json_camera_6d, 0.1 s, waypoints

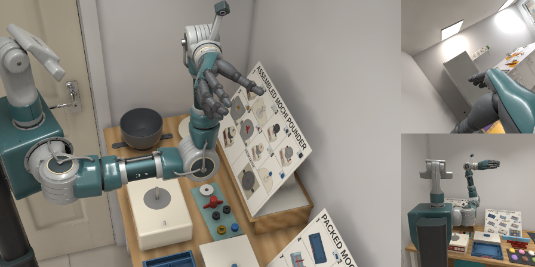R 81 -70 1028, 71 62 -35, -61 28 -74, 96, tips 15 -12 123, 21 106 124, 4 106 125, -13 107 122, -28 104 102. Base. Camera 1449, 3 -70 -71
{"arm": {"position": [0.081, -0.070, 1.028], "rotation": [0.355, -0.734, -0.579, -0.614, 0.284, -0.737], "gripper": 0.096, "thumb": [0.015, -0.012, 0.123], "index": [0.021, 0.106, 0.124], "middle": [0.004, 0.106, 0.125], "ring": [-0.013, 0.107, 0.122], "little": [-0.028, 0.104, 0.102]}, "base": [0.000, 0.000, 0.000]}

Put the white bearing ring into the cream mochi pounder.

{"arm": {"position": [0.083, -0.069, 1.027], "rotation": [0.354, -0.735, -0.579, -0.614, 0.284, -0.736], "gripper": 0.096, "thumb": [0.015, -0.012, 0.123], "index": [0.021, 0.106, 0.124], "middle": [0.004, 0.106, 0.125], "ring": [-0.013, 0.107, 0.122], "little": [-0.028, 0.104, 0.102]}, "base": [-0.003, 0.006, 0.000]}
